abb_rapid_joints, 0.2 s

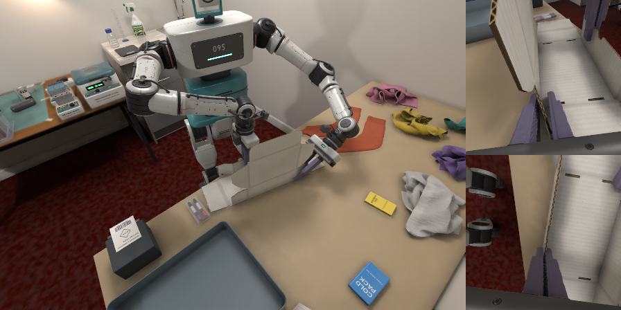R joints 91 15 -107 96 89 -74 -10, 420 -25 48, 1 -1 -100, 100 2 1, 2. L joints 53 38 -63 63 118 -65 -85, 544 125 20, 3 -80 -60, -100 -4 0, 18. Torso joints 366. Base. Camera 945 -246 676, -67 21 -71, 38 92 -8
T_ROB_R: MoveAbsJ [91.4,15.2,-107.0,96.3,89.1,-73.6,-10.0], vmax, fine, tool0;
T_ROB_R: g_MoveTo 2.4;
T_ROB_L: MoveAbsJ [52.5,38.1,-63.1,63.2,117.6,-65.2,-85.1], vmax, fine, tool0;
T_ROB_L: g_MoveTo 17.6;
Set_torso [366.5];
Set_base [0.0,0.0,0.0];

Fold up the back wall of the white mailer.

T_ROB_R: MoveAbsJ [91.1,15.1,-107.0,96.2,89.1,-73.3,-11.3], vmax, fine, tool0;
T_ROB_R: g_MoveTo 0.2;
T_ROB_L: MoveAbsJ [52.5,38.0,-63.1,63.4,117.5,-64.7,-84.8], vmax, fine, tool0;
T_ROB_L: g_MoveTo 32.6;
